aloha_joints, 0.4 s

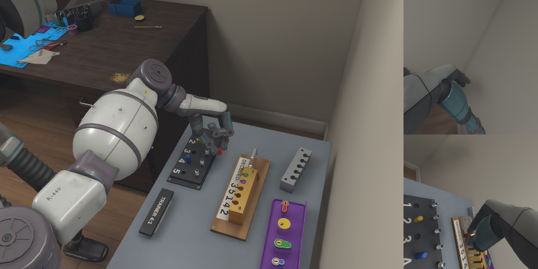R joints 105 25 -88 115 30 -83 47, 704 84 947, 34 -29 -89, 79 61 10, 0, tips 21 43 153, 25 71 155, 9 55 83. L joints 48 70 22 129 49 -100 116, 613 532 1297, 78 -27 -57, -23 -96 14, 119, tips 21 13 152, 30 -130 154, 6 -130 154. Torso joints 434. Camera 884 -542 1642, -24 67 -71, 96 28 -6
[0.833, 1.215, 0.385, 2.247, 0.860, -1.744, 2.026, 1.00, 0.021, 0.013, 0.152, 0.030, -0.130, 0.154, 0.006, -0.130, 0.154, 1.836, 0.429, -1.543, 2.003, 0.516, -1.454, 0.817, 0.00, 0.021, 0.043, 0.153, 0.025, 0.071, 0.155, 0.009, 0.055, 0.083, 0.434]

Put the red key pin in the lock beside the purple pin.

[0.833, 1.216, 0.385, 2.247, 0.859, -1.745, 2.026, 1.00, 0.021, 0.013, 0.152, 0.030, -0.130, 0.154, 0.006, -0.130, 0.154, 1.856, 0.566, -1.521, 1.965, 0.570, -1.317, 0.708, 0.00, 0.021, 0.048, 0.152, 0.025, 0.066, 0.154, 0.009, 0.055, 0.083, 0.434]
